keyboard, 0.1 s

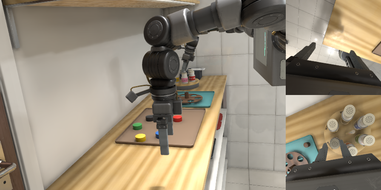R 252 365 1888, -31 94 15, 44 0 90, 39. L 35 322 686, 0 100 0, 19 0 98, 110. Base. Camera 504, -3 27 96, 100 10 0

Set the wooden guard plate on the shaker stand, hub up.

R> a2 r2 s16 q1 x3
